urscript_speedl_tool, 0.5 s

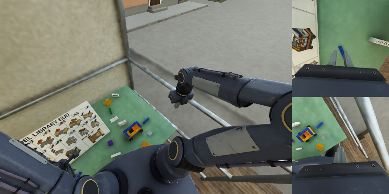R 177 500 329, 0 100 0, 97 0 24, 0. L -407 732 28, 0 100 1, 73 1 -68, 22. Base. Camera 805, 0 78 62, 100 0 0

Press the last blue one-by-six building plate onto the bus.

speedl(in_tool([0.001, 0.000, 0.000, 0.00, 0.00, 0.00]), a=5) # right
rq_move(255) # right
speedl(in_tool([-0.080, 0.027, 0.074, -0.01, 0.00, -0.85]), a=5) # left
rq_move(205) # left
set_base([0.000, 0.000, 0.000])
